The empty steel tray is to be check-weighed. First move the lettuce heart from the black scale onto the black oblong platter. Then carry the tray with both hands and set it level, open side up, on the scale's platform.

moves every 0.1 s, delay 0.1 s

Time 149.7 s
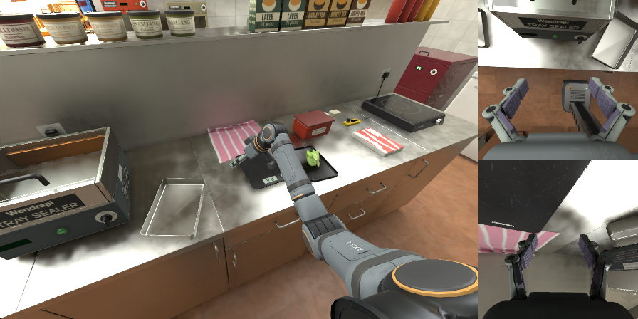C542 R503630398452581534434493425082e555610305 L388568280488594533589495545106e388527181

R553503520497523499511
R553504520497523499500
R551504519498522499508
R546503517498519499500
R538502514499516499500
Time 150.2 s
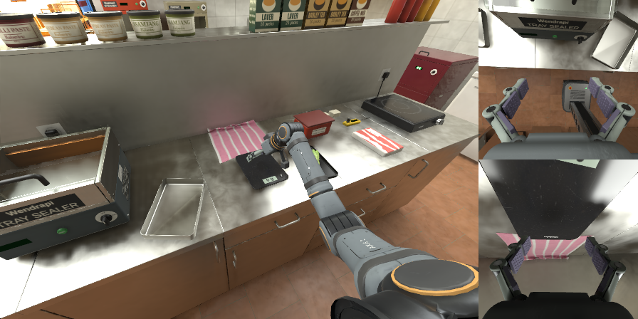C542 R524632406465583544414491449099e565607306 L388568280488594533589495545106e387527181

R528501510499512500500
R519500506500508500500
R510500503500505500500
hold
hold
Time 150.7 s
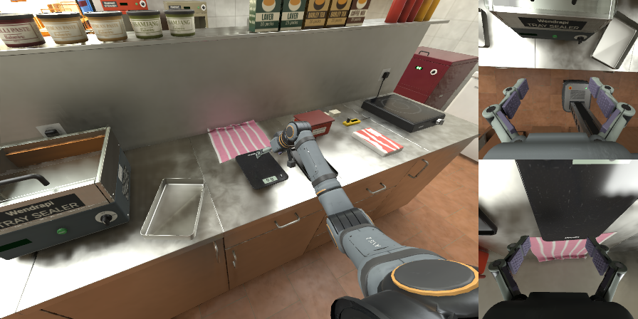C542 R531633410471583547409490460099e567605306 L388568280488594533589495545106e387527181

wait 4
R500499498
hold
hold
R500499499
hold
hold
R500508499
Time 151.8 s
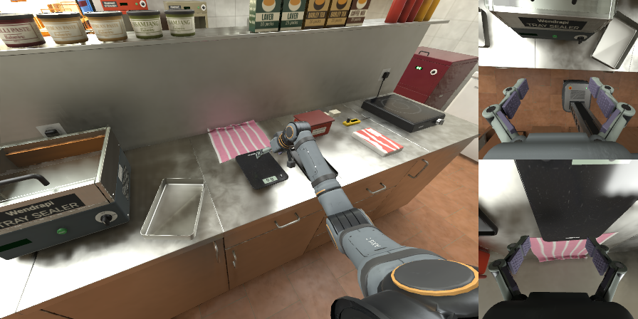C542 R531633409471583547409490460099e567606306 L388568280488594533589495545106e388527181

R499517499
R498525499
R497526499
R495521498
R493515497
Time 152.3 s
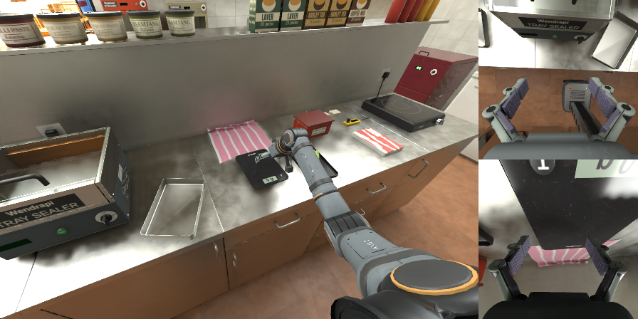C542 R530641409471583547409490460099e565608305 L388568280488594533589495545106e388527181

R491510495500499500500
R489507492
R485505484500497500500
R479505476499496500500
R473504470499494500500
